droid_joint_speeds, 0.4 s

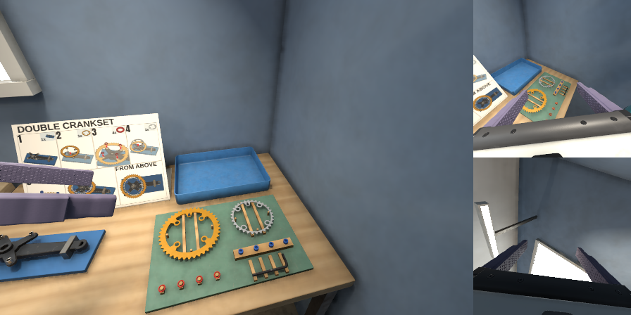R joints 167 -6 143 8 92 58 -124, 381 -16 1884, 63 71 32, 44 2 -90, 128. L joints -13 62 63 144 -67 81 19, 331 245 1189, 61 -60 -51, -56 -79 26, 128. Torso joints 391. Base. Head 9 34. Camera 156 14 1380, 82 13 -55, 16 -99 0

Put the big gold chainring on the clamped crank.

[0.02, -0.01, 0.00, 0.03, 0.01, 0.01, -0.01, 0.00, 0.00, 0.01, 0.01, 0.01, 0.00, 0.00, 0.01, 0.00, 0.000, 0.002, 0.000, 0.280, 0.00, 0.00]
